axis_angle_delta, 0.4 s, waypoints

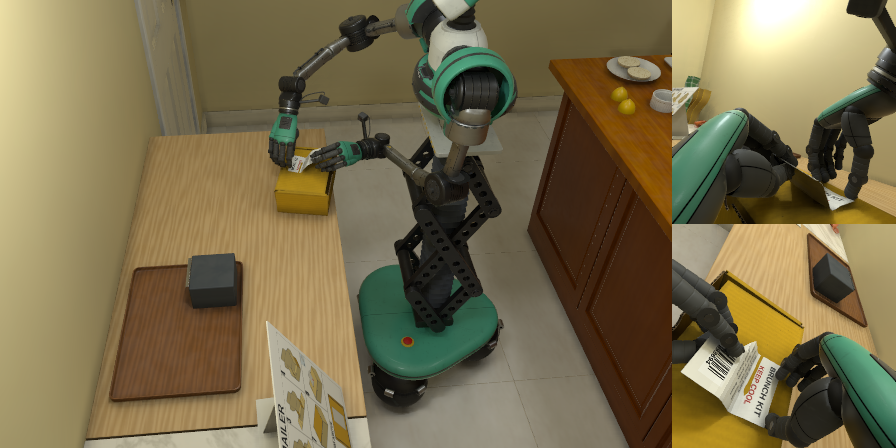R 468 -25 974, 1 0 -100, 29 96 0, 37, tips 12 18 124, 21 70 125, 4 70 125, -12 70 122, -27 73 109. L 391 -5 990, 95 4 -32, -19 -72 -66, 0, tips 15 -47 123, 22 -53 126, 4 -50 125, -13 -47 122, -27 -49 110. Base. Camera 470 1578 2126, -7 -75 -66, -100 8 0

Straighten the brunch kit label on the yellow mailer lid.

right position: -0.2 0.1 -0.7; rotation: 0.55 0.79 -0.26 0.3; gripper: 0.0; thumb: 0.5 2.8 -0.6; index: 0.0 -1.2 -0.3; middle: 0.1 -0.6 -0.2; ring: 0.0 0.0 0.0; little: 0.0 0.0 0.0
left position: 0.1 -0.1 -0.2; rotation: 0.30 0.95 -0.12 0.3; thumb: 0.6 -1.4 -0.6; index: -0.2 1.8 -0.8; middle: 0.0 0.3 -0.1
base: 0.0 0.0 0.0
